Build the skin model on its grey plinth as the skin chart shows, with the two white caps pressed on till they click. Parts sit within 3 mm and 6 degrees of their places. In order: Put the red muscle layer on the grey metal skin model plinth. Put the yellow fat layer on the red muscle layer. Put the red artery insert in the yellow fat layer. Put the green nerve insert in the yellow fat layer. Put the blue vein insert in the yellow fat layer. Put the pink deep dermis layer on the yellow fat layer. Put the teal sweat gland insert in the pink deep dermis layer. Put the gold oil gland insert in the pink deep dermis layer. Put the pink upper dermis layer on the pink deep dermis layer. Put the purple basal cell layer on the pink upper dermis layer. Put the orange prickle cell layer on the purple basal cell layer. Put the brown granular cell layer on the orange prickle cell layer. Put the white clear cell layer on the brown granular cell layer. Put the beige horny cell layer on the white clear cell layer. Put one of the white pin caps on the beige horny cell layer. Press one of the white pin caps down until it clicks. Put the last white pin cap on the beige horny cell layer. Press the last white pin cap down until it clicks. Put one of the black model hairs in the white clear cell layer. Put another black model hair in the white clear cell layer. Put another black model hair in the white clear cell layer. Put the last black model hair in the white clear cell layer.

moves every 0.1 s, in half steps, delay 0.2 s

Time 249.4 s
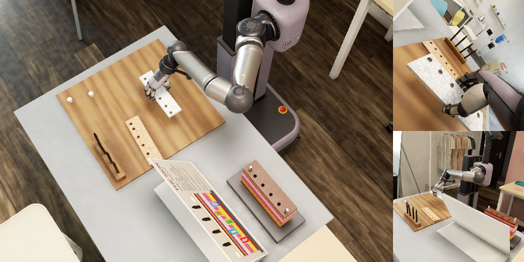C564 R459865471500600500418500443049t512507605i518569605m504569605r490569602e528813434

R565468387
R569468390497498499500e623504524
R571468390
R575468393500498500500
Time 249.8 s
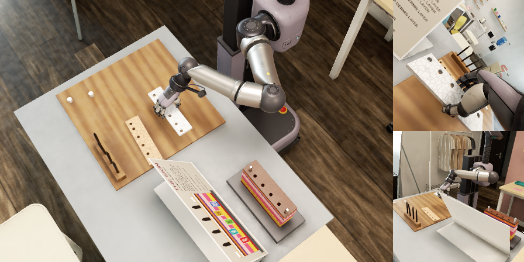C564 R471859448500600500418500443049t512507605i518569605m504569605r490569602e553812434

R578468396500498500500e597504542
R583468400e589512544
R587468403e575512544
R590470405t501528495e566508544
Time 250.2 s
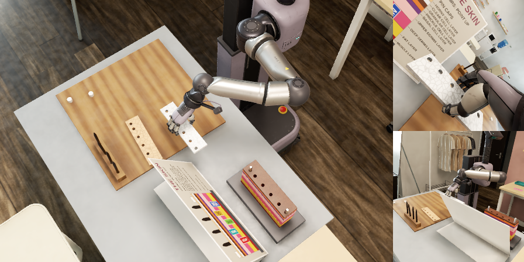C564 R484854428500600500419500442049t512507605i518569605m504569605r490569602e573813440

R592468409e555508541
R597468413500498500500e550512539
R600468416e541514535
R602470419e536508533
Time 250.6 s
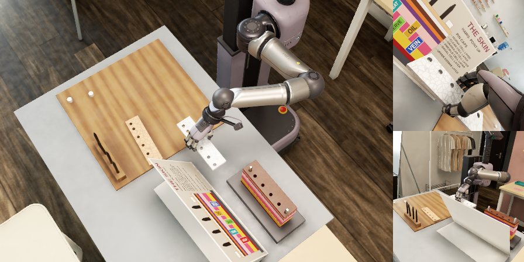C564 R499848411500600500419500442049t512507605i518569605m504569605r490569602e586815448

R606470422e528506528
R608468425e525504525
R610470431e520506521
R610470433500498500500e512500514
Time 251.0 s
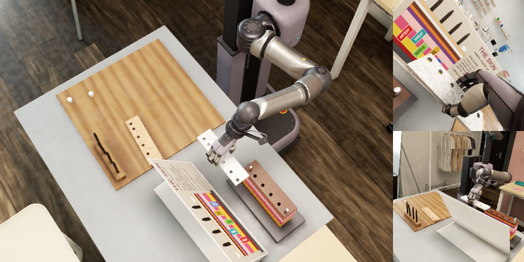C564 R517843396500600500419500441049t512507605i518569605m504569605r490569602e593817454

R613470436e506498508
R611472437t502528495i499486498r500496499e502496504
R611482440e499500498
R600500445497498499500e497504495
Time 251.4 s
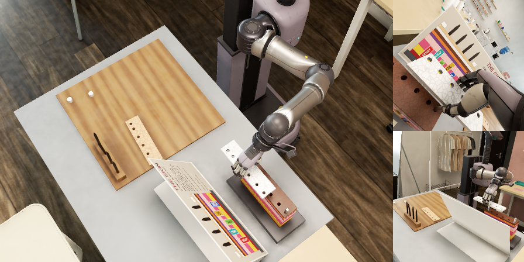C564 R537838383500600501420500441049t513507605i518569605m504569605r490569602e595817457

R571522463e499516498
R540540481
R515532494
hold
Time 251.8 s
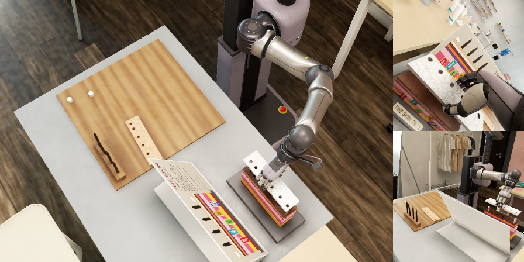C564 R553840374499600500420500440049t514507605i518569605m504569605r490569602e595818457

Rt501526496
R500498504500500500500t500525496i499487498
hold
Rt500527495i500486498
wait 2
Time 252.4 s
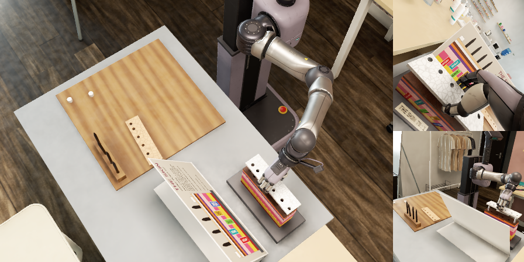C564 R554843374500600500420500440049t513507605i518569605m504569605r490569602e595820457

hold
R500496504t500525496i499487498
R498496505t500523497i499488499m500493499r500497500
Rt499522497
Ri500489499
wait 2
R497504504
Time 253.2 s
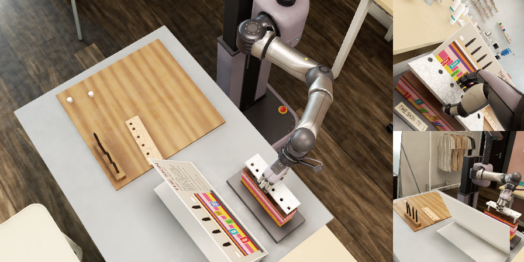C564 R553843374500600500420500440049t513507605i518569605m503569605r489569602e596820457

R497510504497498499500
R497514504t500523497i500487499
R499512503
R499510503t500527496i500486498m500491498
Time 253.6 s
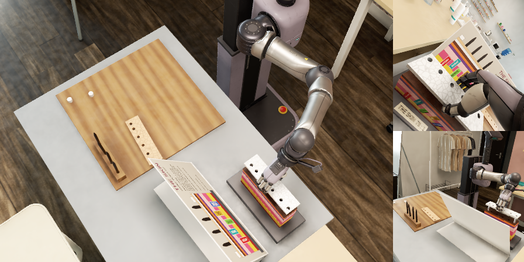C564 R553844374500600499420500439049t513507605i518569606m503569605r489569602e596821457

R499510503t500528495i499485497
hold
Ri499485498
hold
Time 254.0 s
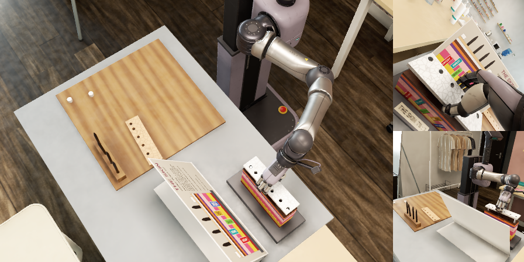C564 R553847374500600499421499439049t513507605i518569605m503569605r489569602e596822458

Ri500486498
hold
R502498504t500526496
R502510504t500525496i500487498m500492498
R504524503503502501500t500524497m500492499
R503530501t500523497i500488499m500493499
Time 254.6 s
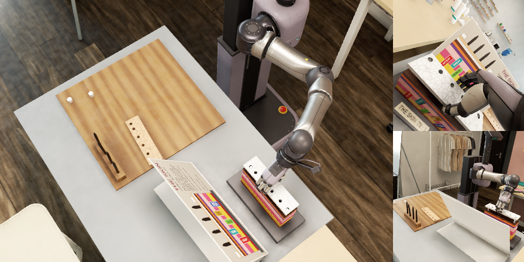C564 R553847374500600499421500439049t513507605i518569605m503569605r489569602e596822458

R501528502
hold
R500504504t500527495i499486498m501491498
Rt500528495i499485498
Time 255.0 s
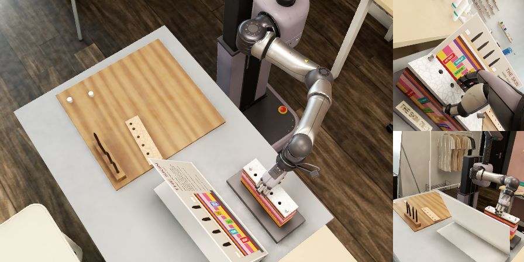C564 R553853374500600500420500440050t513507605i518569605m503569605r489569602e596824458

Rt500529495
hold
Rt500522497i500488499m500493499
Rt500507500i500496500m500498500r500499500
Rt500499500i500501500m500501500r500501500
Rt500498500i500502500m500502500r500502500
Rt500497500i500503500m500503500r500504500
Rt500496500i500504500m500504500r500505500
R501498502t500495500i500506500m500506500r500507500
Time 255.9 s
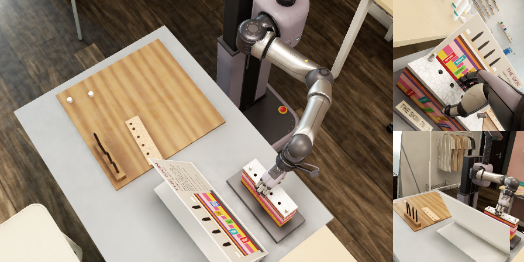C564 R553853374500600500420500440054t513504605i518571605m503571605r489571602e596824458

Rt500498500r500505500
hold
hold
R498466505
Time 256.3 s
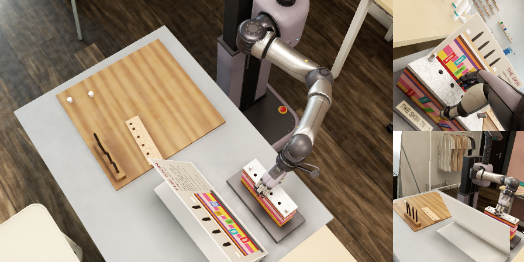C564 R553853374500600500420500440064t513500605i518577606m503577605r489578602e596824458

R493440513
R472430537
R446450565498502501500e516484518
R426482586500504500500
R417512596
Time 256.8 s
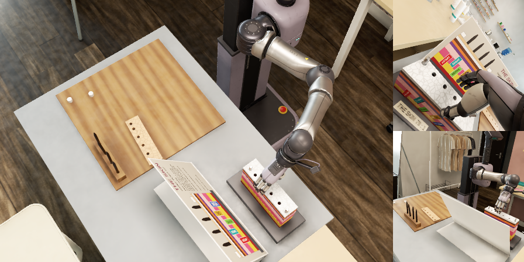C564 R551845376500600500420500440064t513501605i518577606m503577605r489578602e597820459

R413532597500504500500e496596505
R411536594e481610494
R407536589501504502500e471598488
R405536586e470568486
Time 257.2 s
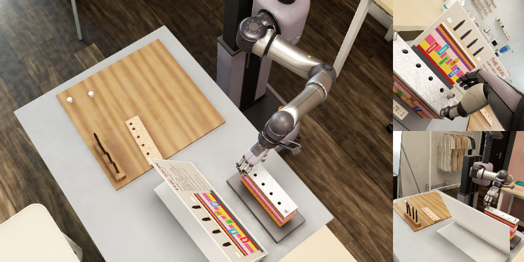C564 R538845392500600500419500442064t513501605i518577606m503577605r489578602e599827462

R399536582500504500500e469544480
R396536577500504500500e465524471
R391538573500504500500e458520463
R389538567500504500500e446520454
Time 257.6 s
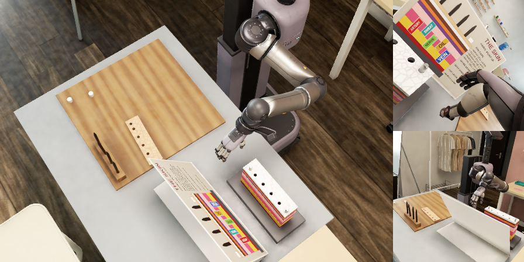C564 R521852407500600500418500443064t513501605i518577606m503577605r489578602e594841460

R386538562500504500500e438510447
R384538559500504500500e429502442
R383538552501504502500e418502443
R381536549501506502500e404510446
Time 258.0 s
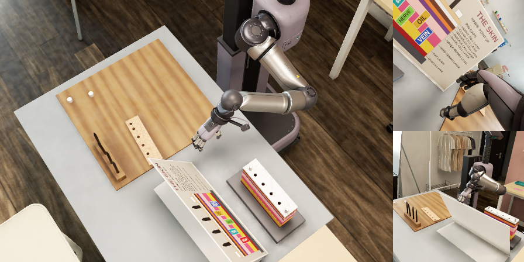C564 R501859419500600500416500445064t513501605i518577606m503577605r489578602e585844452

R377536542e395514451
R377536537498504501500e386512458
R374536532498504501500e381510467
R374536527498504501500e380508477
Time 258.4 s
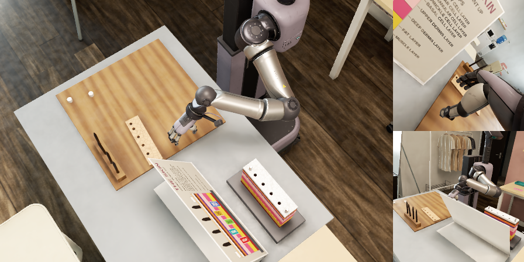C564 R482865427500600500415500447064t513501605i518577606m503577605r489578602e569845442

R374534523e380506486
R382534521500504500500e389506495
R409536516
R442536510
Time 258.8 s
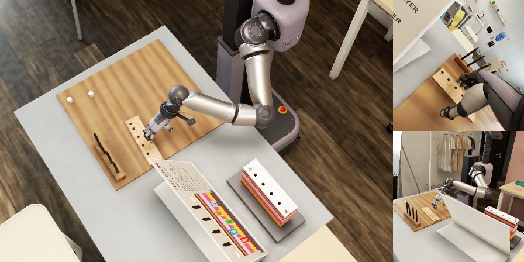C564 R457873432500600500414500449064t513501605i518577606m503577605r489578602e547846437

R473526505499502503500
hold
hold
hold
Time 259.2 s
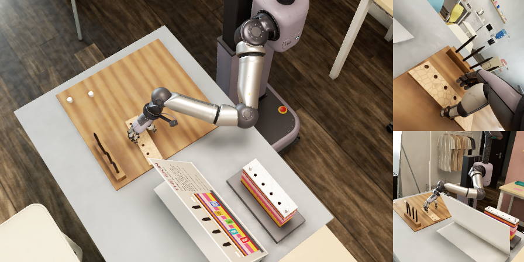C564 R444879435501600500413500450064t513501605i518577606m503577605r489578602e535847438

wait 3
R502498499
hold
hold
R497518499
R495534498
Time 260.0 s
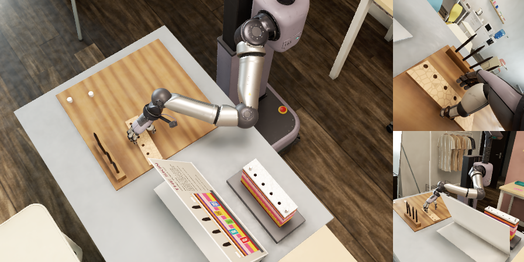C564 R444880435500600500413500451064t513501605i518577606m503577605r489578602e536847438

R496544500502500499500
R498540501
R501526502
hold
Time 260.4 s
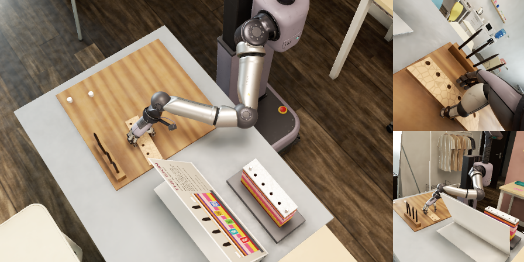C564 R443886434500600500413500451064t513501605i518577606m503577605r489578602e535848438

hold
hold
Rt500508500i500492500m500492500r500492500
Rt500503500i500499500m500499500r500494500
Rt500513500i500494500m500496500r500495500
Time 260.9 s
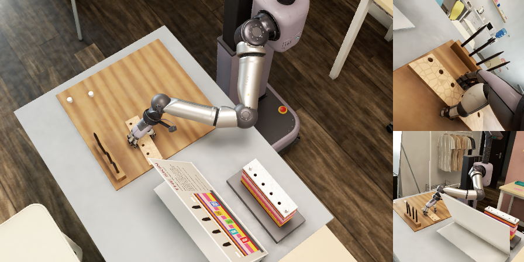C564 R443888434500600500413500451064t513501605i518577606m503577605r489578602e535849439

Rt501524497i499487499m500493499r500496500
Rt502532494i499482498m500490499
Rt502528494r500495500
Rt502530492i500480497m501488498r501494500
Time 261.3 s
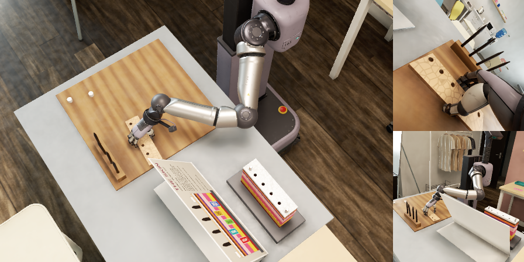C564 R443888434500600500413500451051t513509605i518572606m503573605r489573602e535849439

hold
hold
Rt501529493i500482497m500490498
Rt500527495i500484498m500491499
Rt500524496i500486499m500492499r500496500
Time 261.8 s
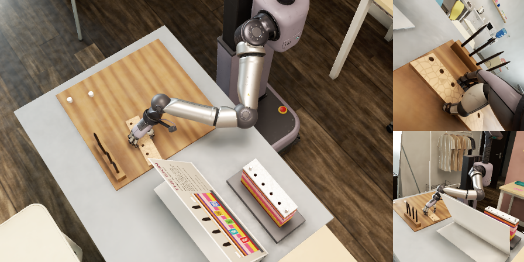C564 R443888434500600500413500451049t513509604i518571605m503571605r490571602e535849439

R503482501t500520497i500489499m500494499r500497500
R503452501t499518498i499490500e494490497
R504416500t499517498m500495500e492480493
R507386501t500520497i500489499e488472490
R516370501t501525495i500487498m500493499e489464488
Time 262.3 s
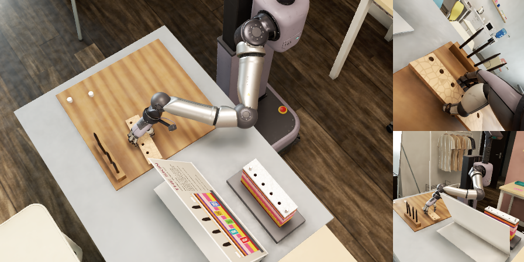C564 R443884434500600500413500451050t513508605i518571605m503571605r490571602e535848438

R524366499t501530494i500484498m500491499r500496499e493462488
R538368498m500491498e499464489
R552374495t501529494e508466489
R571386492500498500500t501528494e522474491
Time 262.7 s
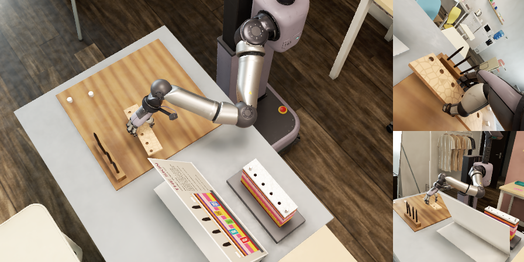C564 R446862434500600500413500451049t513509604i518571605m503571605r489571602e534843436

R590402487500496500500t501526495i500486499m500493499e539482493
R607424485499496498500e569480493
R621446482499494498500t501524496i500487499e596478497
R629468480e623474506
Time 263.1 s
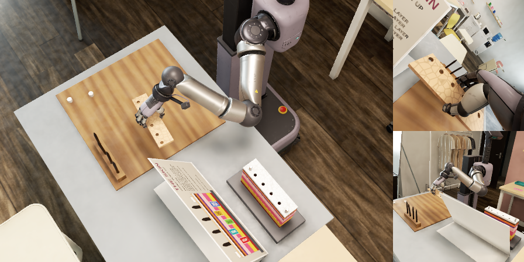C564 R458842432500600500413500450049t513509605i518571605m503571605r489571602e538838435

R635486477500494500500t500523496e628492521
R634496471e638498536
R632500463500496500500e632504548
R629500453500496500500e617510556
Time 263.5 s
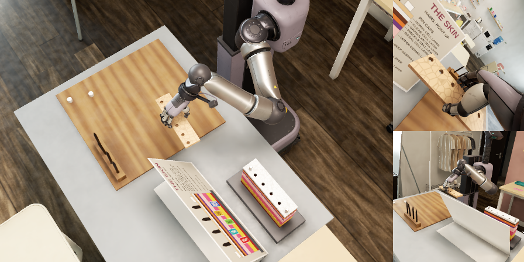C564 R481837428500600500415500447049t513509605i518571605m503571605r489571602e557835435

R626502447e597520560
R621502439502496499500e577524557
R618502432501496497500e564520552
R613500427499494498500e548514545
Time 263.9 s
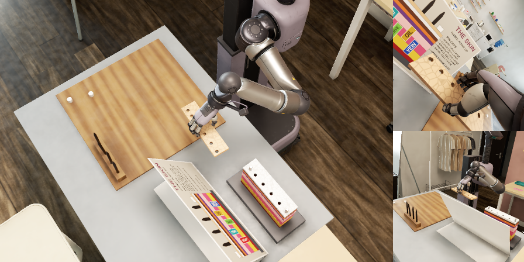C564 R503837419499600500416499446049t513509605i518571605m503571605r489571602e578837445

R610500422e537510537
R606500417500496500500e528504528
R604502414500496500500e521496518
R599500410500496500500e514490509
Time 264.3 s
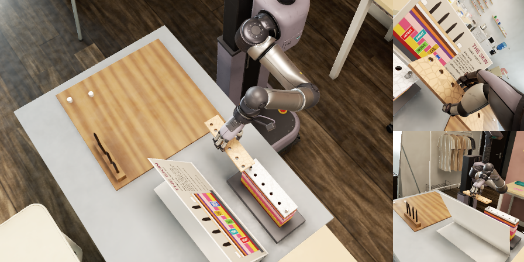C564 R523838405500600500417500444049t513509605i518571605m503571605r489571602e588840453

R597500406499496498500e504486498
R595498405497496499500e496478488
R591500407497496499500e492474484
R576506422497496499500e489480483
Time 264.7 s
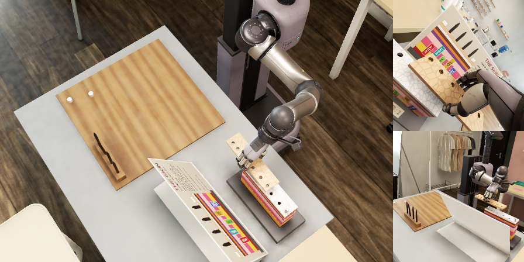C564 R541838389500600500419500442049t513509605i518571605m503571605r489571602e591839455

R553520445
R529524469
hold
R504504498500498500500
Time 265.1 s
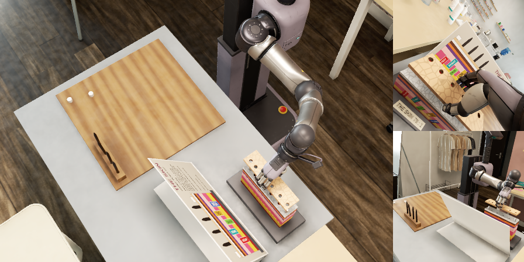C564 R553841375500600500420500440049t513509605i518571605m503571605r489571602e589835452

hold
hold
hold
hold
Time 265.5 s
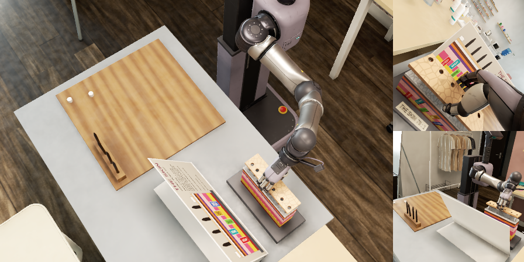C564 R554842374500600500420500440049t513509605i518571605m503571605r489571602e589836452

hold
R498496505
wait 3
R499506503
R498514501
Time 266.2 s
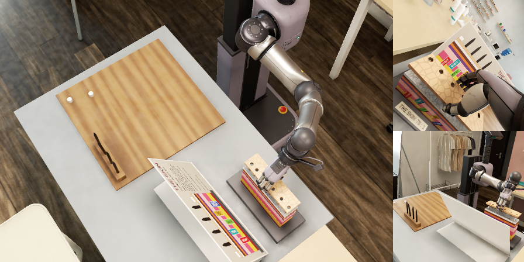C564 R554842374500600500420500440049t513509605i518571605m503571605r489571602e589836452

R498516501
R500514500
R501510502
R502510504
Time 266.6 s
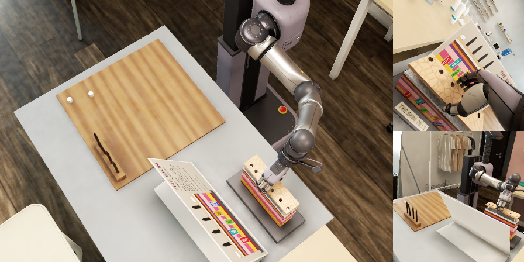C564 R553845374500600500420500440049t513509605i518571605m503571605r489571602e589837453

hold
hold
hold
R499504503
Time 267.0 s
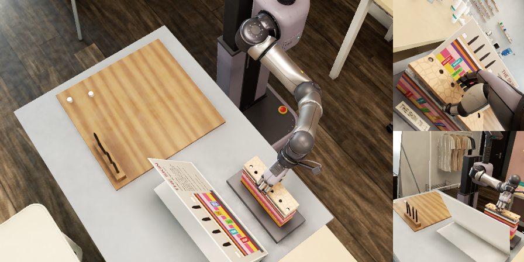C564 R553847374500600500420500440049t513509605i518571605m503571605r489571602e589838453

R501512502
R501516502497500499500
R501516502
hold
hold
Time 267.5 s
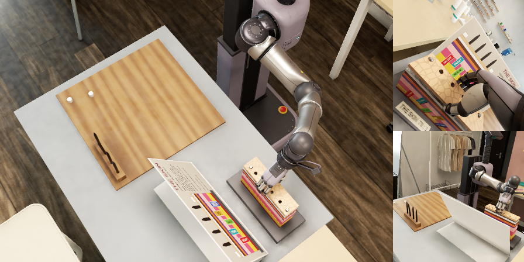C564 R553849374500600500420500440049t513509605i518571605m503571605r489571602e589839454

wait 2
R502498504t499512499i499493500m501496500r500498500
Rt500499500i500499500m500499500r500499500
Rt500499500i500502500m500501500r500502500
Rt500498500i500503500m500503500r500503500
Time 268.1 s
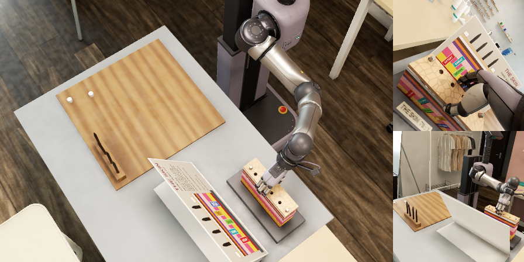C564 R553850374500600499420500440050t513508605i518571606m503571605r489571602e590840454

Rt500497500i500504500m500504500r500504500
R499498503t500492500i500507500m500507500r500506500
Rt500494500i500504500m500504500
Rt500497500
hold
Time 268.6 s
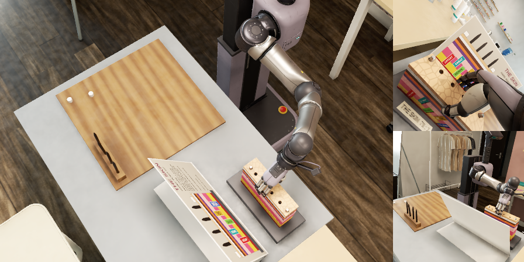C564 R554850374500600499420500440060t513503605i518576606m503576606r489575602e590840454

Rt500501500
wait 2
R500468504e496490493
R492438511t500503500i500497500m500496500r500495500e494474485
R468426530t500511500i500489500m500488500r500487500e495476487
R440440554t500511500m500488500e500488496
